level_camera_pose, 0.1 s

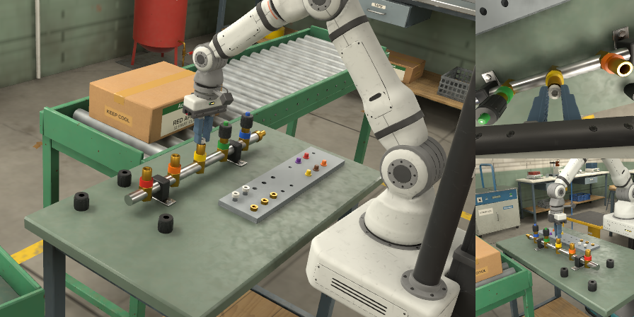R -3 743 1576, 0 100 0, -75 0 -66, 18. Base. Camera 866, 6 45 89, 99 -12 0
R499686644500600500425500434018 B500500500

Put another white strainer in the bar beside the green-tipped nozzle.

R499687644500600500425500434012
